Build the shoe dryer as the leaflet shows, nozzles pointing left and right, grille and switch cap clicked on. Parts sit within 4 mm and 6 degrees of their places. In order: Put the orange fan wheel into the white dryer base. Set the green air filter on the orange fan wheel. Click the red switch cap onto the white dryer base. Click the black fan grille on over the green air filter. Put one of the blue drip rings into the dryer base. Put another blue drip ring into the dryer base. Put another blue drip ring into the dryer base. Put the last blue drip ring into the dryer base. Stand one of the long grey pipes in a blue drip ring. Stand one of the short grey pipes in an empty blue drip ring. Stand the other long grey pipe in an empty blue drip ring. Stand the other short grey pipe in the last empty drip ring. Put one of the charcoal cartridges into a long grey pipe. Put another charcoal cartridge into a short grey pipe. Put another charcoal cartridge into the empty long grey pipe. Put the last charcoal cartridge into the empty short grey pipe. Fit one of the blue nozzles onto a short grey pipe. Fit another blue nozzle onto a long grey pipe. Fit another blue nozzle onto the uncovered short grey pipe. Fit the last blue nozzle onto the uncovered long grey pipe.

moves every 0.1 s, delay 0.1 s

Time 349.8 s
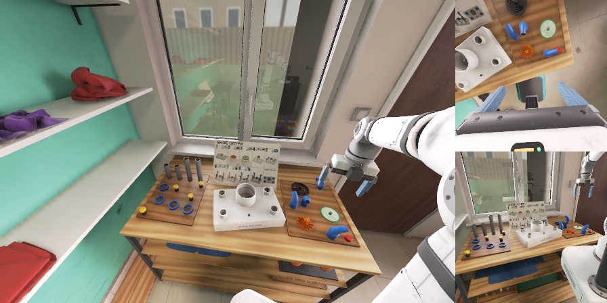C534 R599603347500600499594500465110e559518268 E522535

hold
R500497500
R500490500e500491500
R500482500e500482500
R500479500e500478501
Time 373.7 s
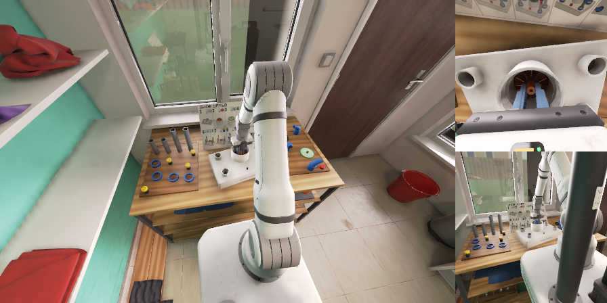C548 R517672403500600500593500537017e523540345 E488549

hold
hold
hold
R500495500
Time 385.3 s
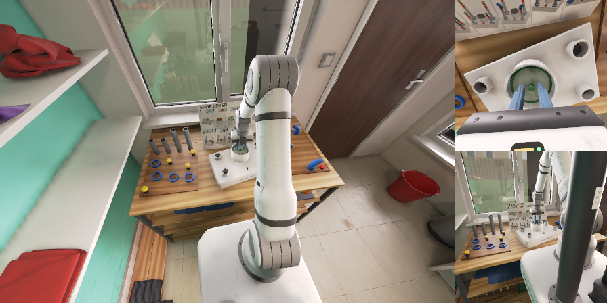C548 R517662403500600500599500511026e524535340 E488549

R526485498500503500511
R542492496499507500500
R553497495498511500522
R559500494498513500500
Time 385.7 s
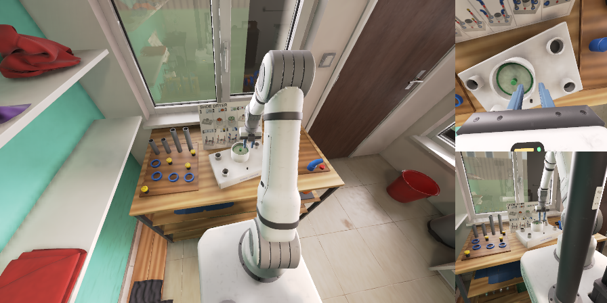C548 R530657402500600499600500505035e529532336 E488549

R560501494498515500500
R559501494498516499500
R558502494498517499500
R558502494498517500500
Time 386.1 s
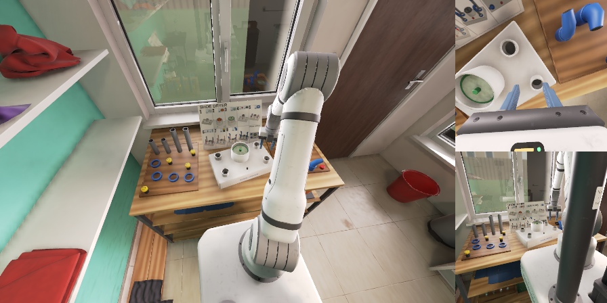C548 R555658400499600497598500482048e542533337 E488549

R558501494498518501500
R557501494498518501500
R556501494498518500500
R555502494498518500500
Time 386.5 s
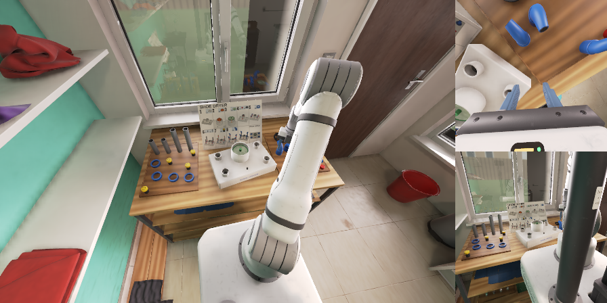C548 R580658398496600494590501457048e555536337 E488549

R555502495498519501500
R556501495498519501500
R556501495498519501500
R556501494498518501500
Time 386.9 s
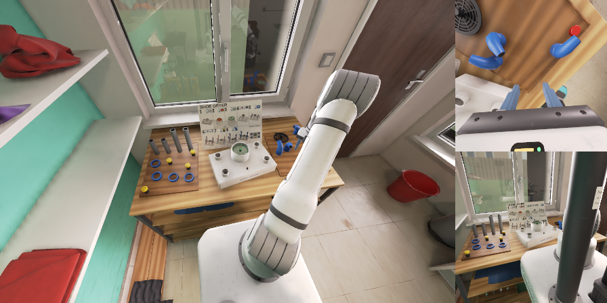C548 R604659397493599492575500434048e568542338 E488549

R556501495499518501500
R557501495499517501500
R554504495499516501500
R550508495499515501500
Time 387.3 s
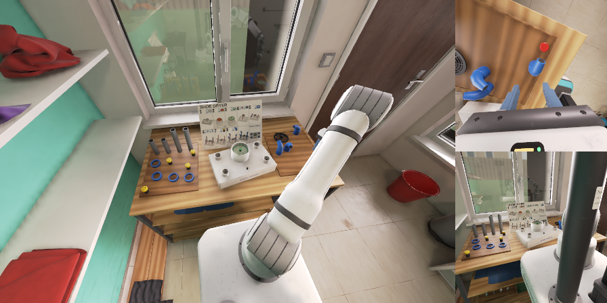C548 R628660395489599493555500416048e582551338 E488549

R541516496499513501500
R529527498500511501500
R517536499500510501500
R508541500500510501500
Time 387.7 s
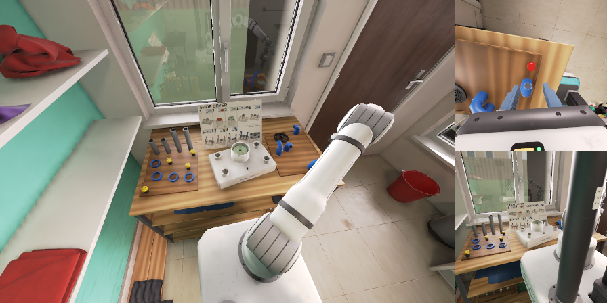C548 R643668394485599494538500408048e593564339 E488549

R502537501500508501500
R500527500500505500500
R500515500
R500507500500501500500
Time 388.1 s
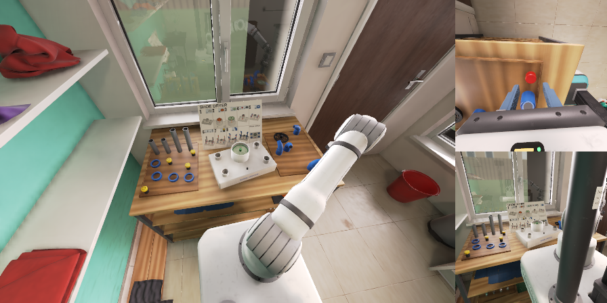C548 R644682394484598495529500404048e597574341 E488549

R500503500500501500500
R500501500
hold
hold
hold
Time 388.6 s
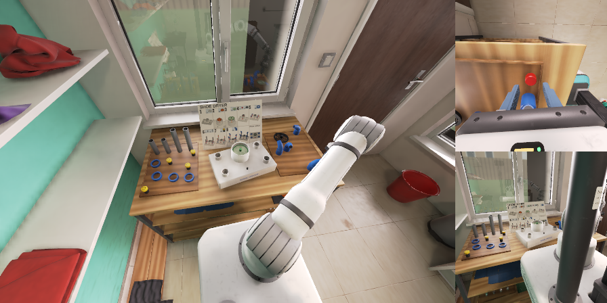C548 R645684394484599495528500404048e598576341 E488549

R499506500
R499512499
R500516499
R500515500
R500511500
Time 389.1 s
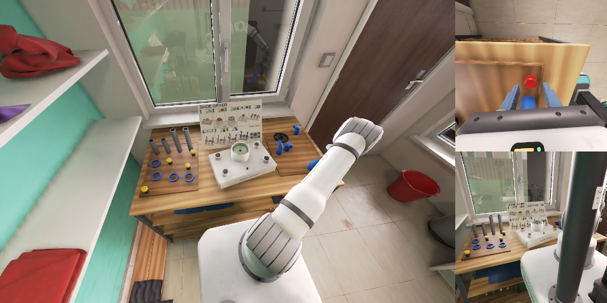C548 R644688394483598495528500404048e599578342 E488549

R500507500
R500503500
hold
R500500500500500500467
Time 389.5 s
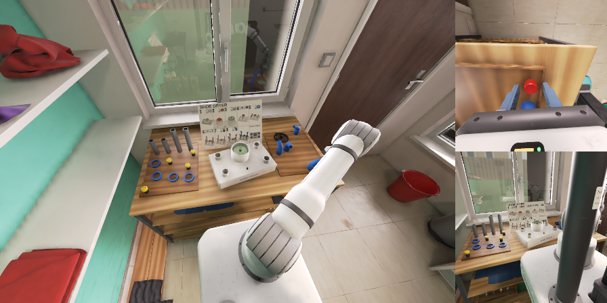C548 R644691394484599495528500404048e599581343 E488549

hold
hold
hold
hold
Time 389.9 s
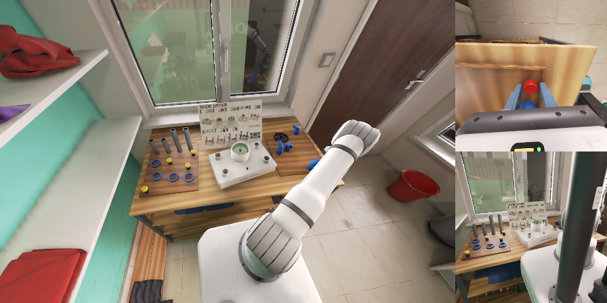C548 R644691394484599495528500404032e599581343 E488549

hold
hold
hold
R500492500
R500482500
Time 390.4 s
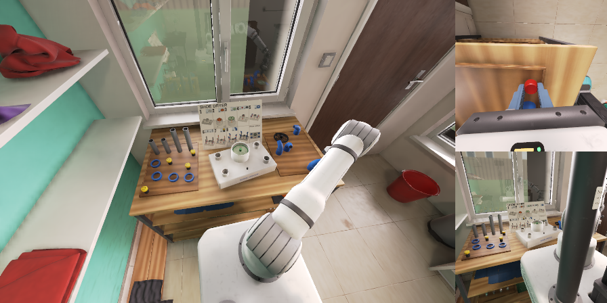C548 R644691394484599495528500404026e599581343 E488549

R499469499500499500500
R499460499500497500500
R500448500500493500500
R500441499500490500500
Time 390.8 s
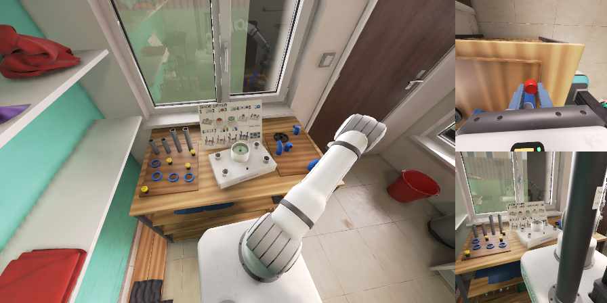C548 R644680394484599495530500405026e597573341 E488549

R499439499500488500500
R497443499499488500500
R491453499499489501500
R482464498500489501500
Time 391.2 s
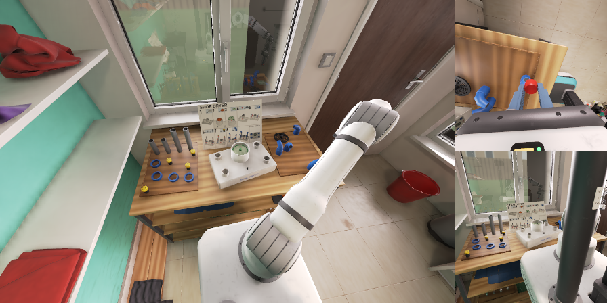C548 R644658394485599493543500410026e592560337 E488549

R469480496500489500500
R459492495500489500500
R450502495499487500500
R445506494499485500500
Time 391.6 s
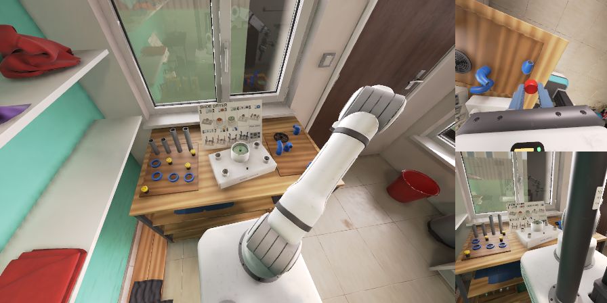C548 R632645392486599490559500419026e583549334 E488549

R442508493500484500500
R442508493500483501500
R443509494500483501500
R443509494500483500500
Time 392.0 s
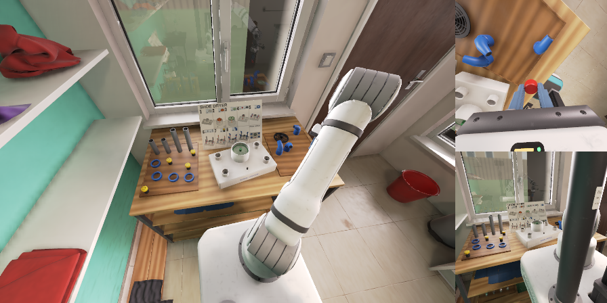C548 R608648389489599487576500435026e570538332 E488549

R443508494500484500500
R443508494500484501500
R443508494500484501500
R442508494500484500500
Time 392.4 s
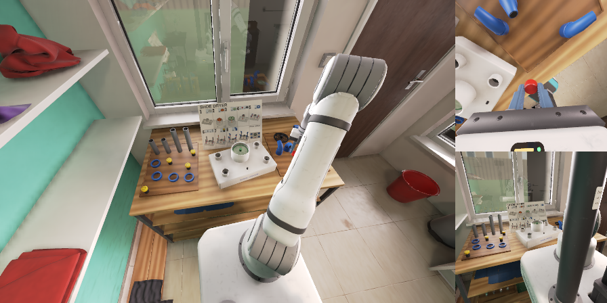C548 R584652385493599485590500456026e558532331 E488549

R442508494500484500500
R442508494500485501500
R442509494499486501500
R441509494500486500500
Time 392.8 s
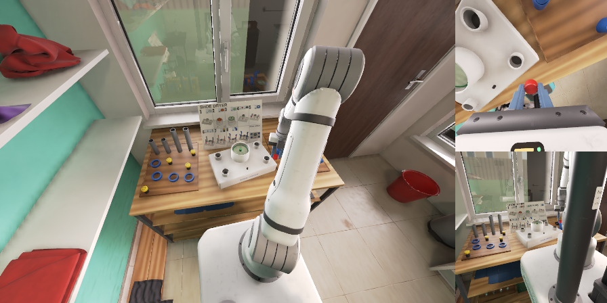C548 R559655382497599483598500478026e545529330 E488549

R441511494500487500500
R445513494500489501500
R458519496500491501500
R472523498500493501500
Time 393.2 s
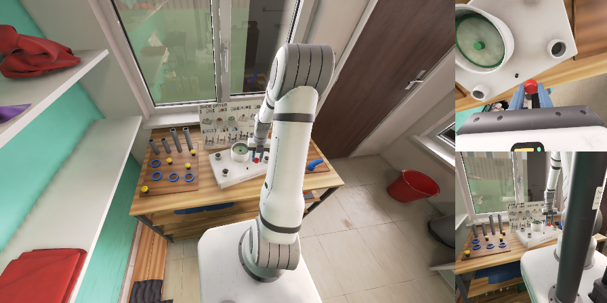C548 R537659379500599483600499495026e533528331 E488549

R486521499500496501500
R495516499
R500510500
R501506500
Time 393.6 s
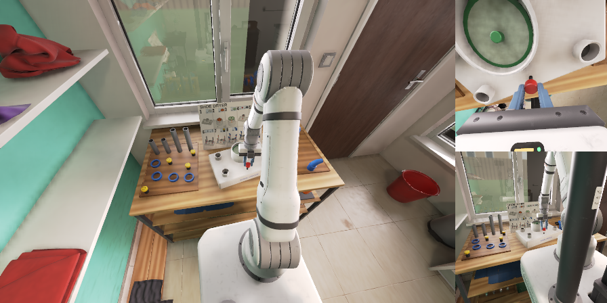C548 R527669378501598483600500504026e529532337 E488549

R500504501
R500503500
hold
hold
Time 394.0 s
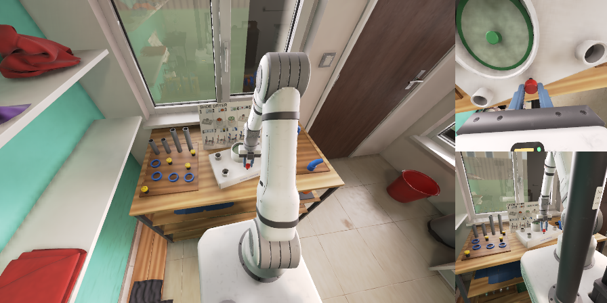C548 R527671378501599483600500504026e529534338 E488549

hold
R500501500
R500503500
R500505500
R499505500
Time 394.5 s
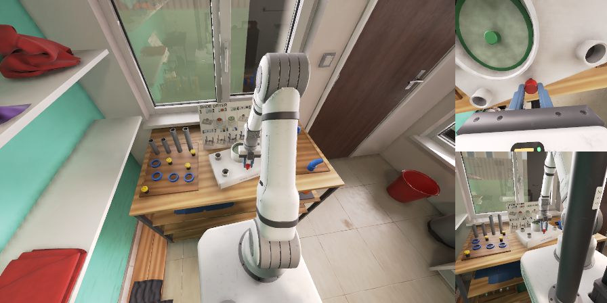C548 R527672378501599483600500504026e529534339 E488549

R499505500
R500505500
R500505500
R500505500
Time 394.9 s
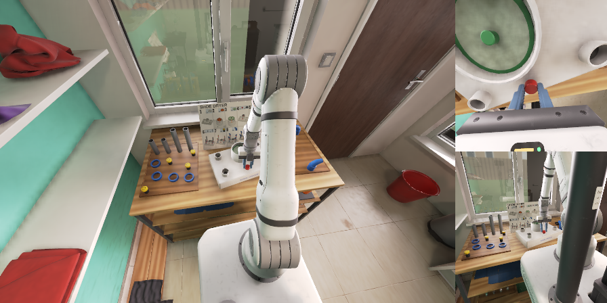C548 R527674378501599483600500504026e528535340 E488549

R500505500
R500505500
R500505500
R500506500
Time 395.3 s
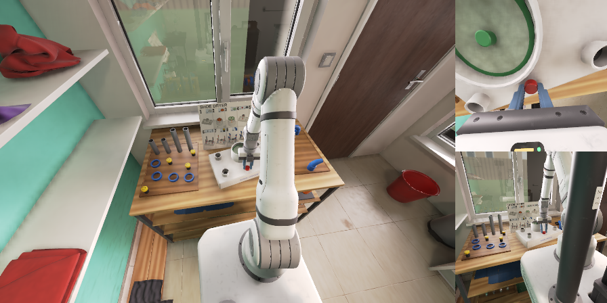C548 R527676378501598483600500504026e528536342 E488549

R500506500
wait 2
R500503500
R500501500
hold
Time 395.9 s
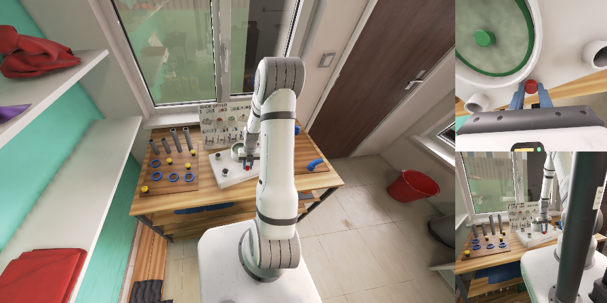C548 R527676378501598483600500504026e528537342 E488549

hold
R500501500500500500514
hold
hold
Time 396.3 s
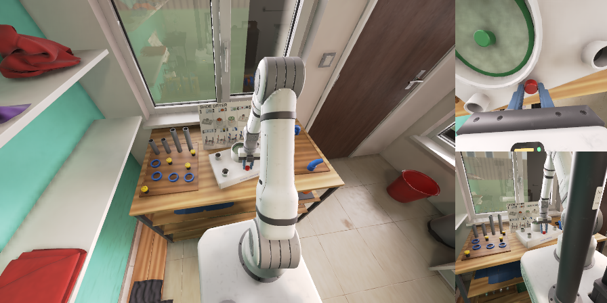C548 R527676378501598483600500504029e528537342 E488549

R500499500
R500495500
R500487500
R503479502
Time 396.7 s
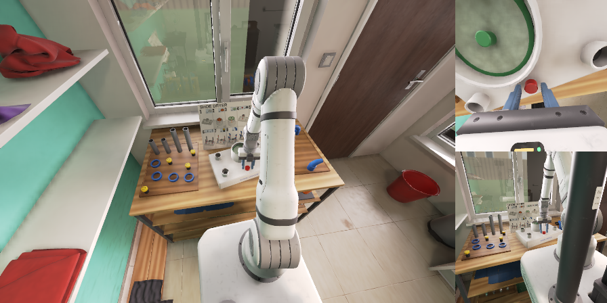C548 R527675378501598483600500504040e528536342 E488549

R509474506
R521474514501500500494
R533479523502501500500
R544486531503501500500
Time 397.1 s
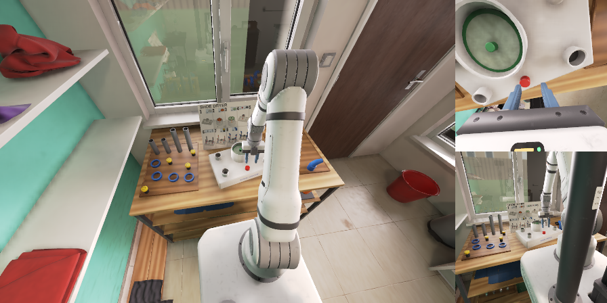C548 R533664383501599484600500504036e531532336 E488549

R550493536504501500500
R552498539505502499500
R552500540506502499500
R550502543506502499500
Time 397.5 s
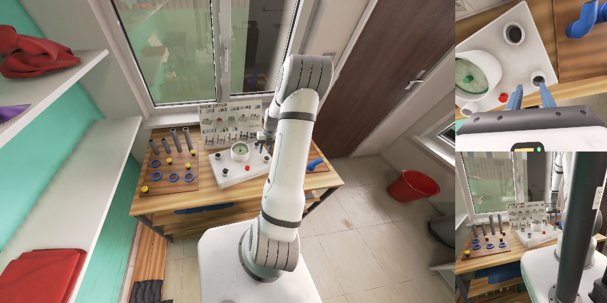C548 R553662399500599490600500501034e541535339 E488549

R547504547506502499500
R543506550506502499500
R540507552507502499500
R537509554507502500500
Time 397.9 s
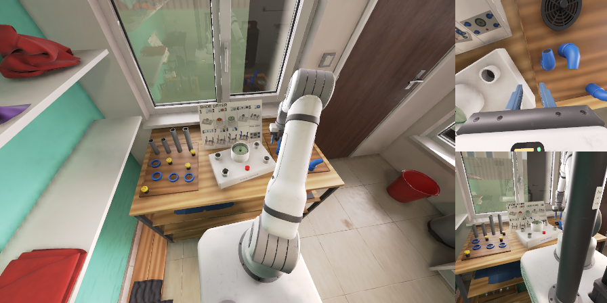C548 R572663419500600498600500498034e551545348 E488549

R534510556506502500500
R532513557506502499500
R530517557506502499500
R526522551505502499500
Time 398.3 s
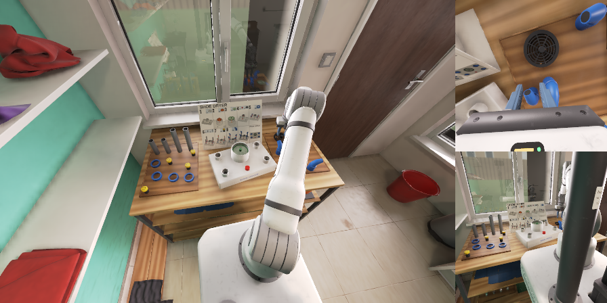C548 R585667440500600505600500496034e559563359 E488549

R521526542504501499500
R513525530504501499500
R506520516
R502514507
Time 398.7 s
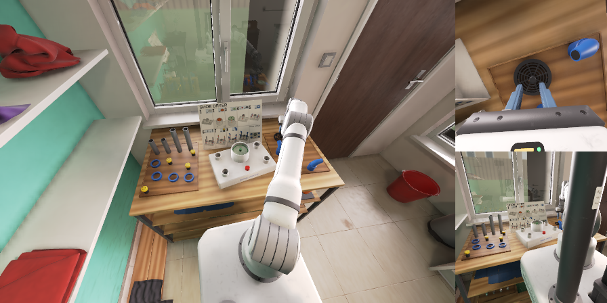C548 R594678458501599511600500494034e564589368 E488549

R500508503
R500504502501500500500
hold
hold
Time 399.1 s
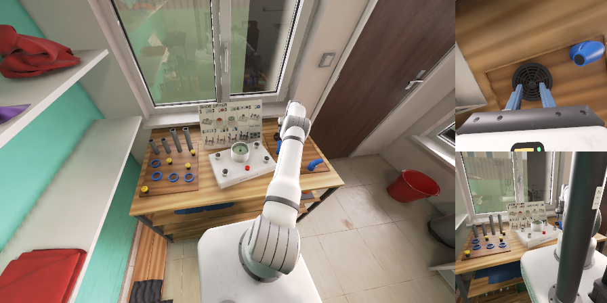C548 R594681460501599512600500494034e564594369 E488549

hold
R500506499
R501513498
R502518499
R501517500
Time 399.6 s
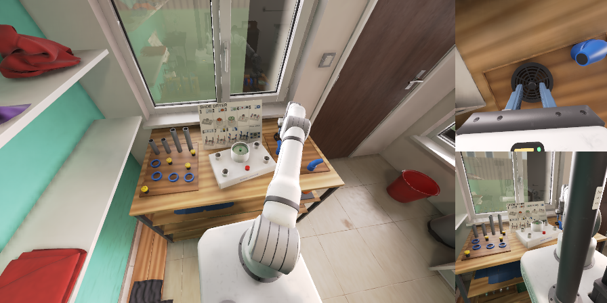C548 R594684459501599512600500494034e564595369 E488549

R500512500
R500507499
R500503500
hold
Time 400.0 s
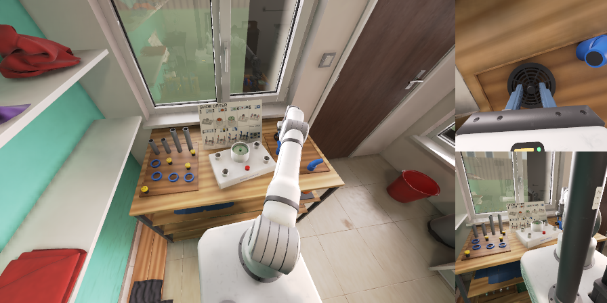C548 R595690459501599512600500494034e565599369 E488549

hold
R500499500500500500473
hold
hold
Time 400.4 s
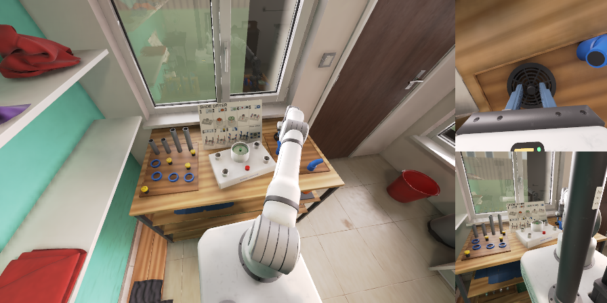C548 R594690459501599512600500494034e565600369 E488549

hold
hold
hold
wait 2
R500492500
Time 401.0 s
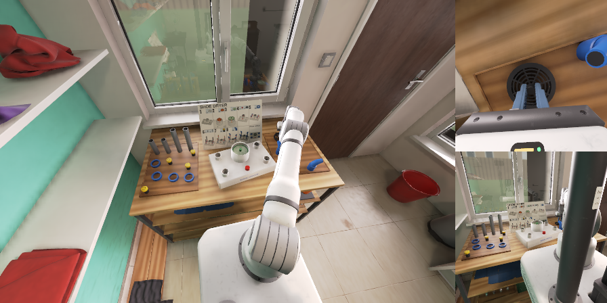C548 R595690459501599512600500494016e565600369 E488549

R499483499
R496471497
R491463493
R481454486500499500500
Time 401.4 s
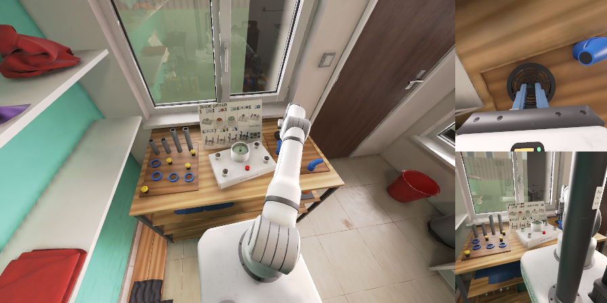C548 R594683459501599512600500494016e564594369 E488549

R471451479500497500500
R463454474500497500500
R458461471499497501500
R454468469499497501500
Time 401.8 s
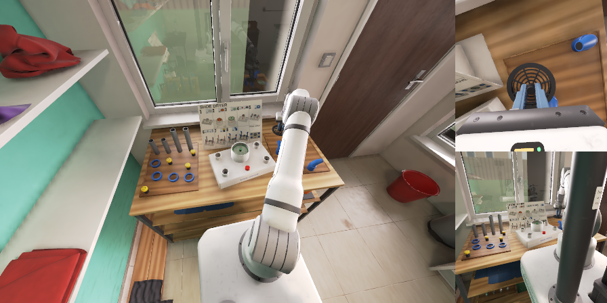C548 R583664451501599513600499496016e558567362 E488549

R451473467499496500500
R449478465499496500500
R448483464499496500500
R447487463499496501500
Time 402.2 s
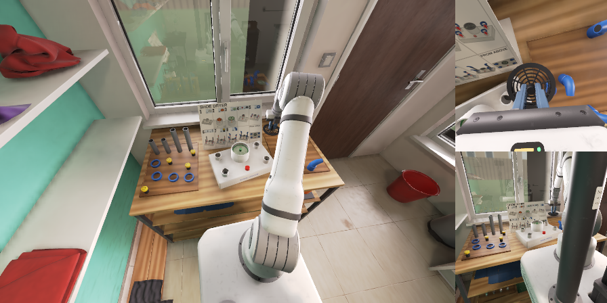C548 R566653439500599513600499501016e547546350 E488549

R446490463500496501500
R446493463500497501500
R446495464499497500500
R447498465499497500500
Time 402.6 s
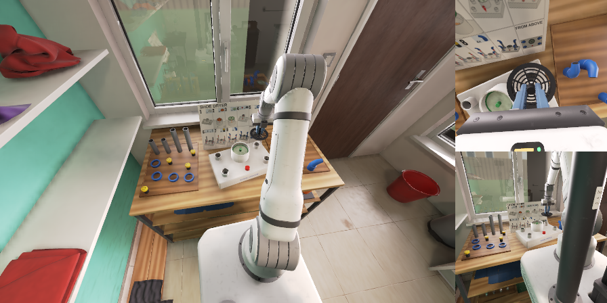C548 R541647420499599513600500507016e536533338 E488549

R450502466499497501500
R459508472500498501500
R470513480
R484515490499499500500
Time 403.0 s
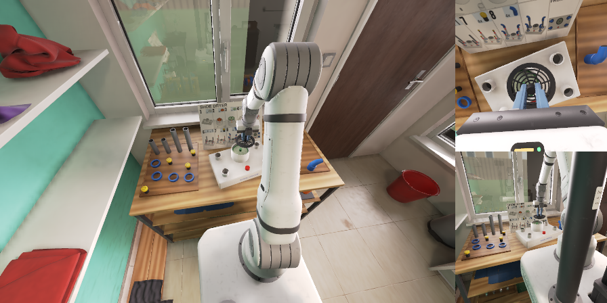C548 R521648406499599513599500511016e527527329 E488549

R494513496
R499510500
R500507500
R500503500
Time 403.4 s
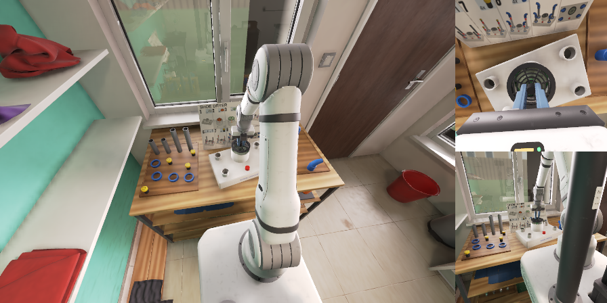C548 R517653403499599512599500511016e525528331 E488549

R500501500
hold
hold
R500500500
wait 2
R501502500
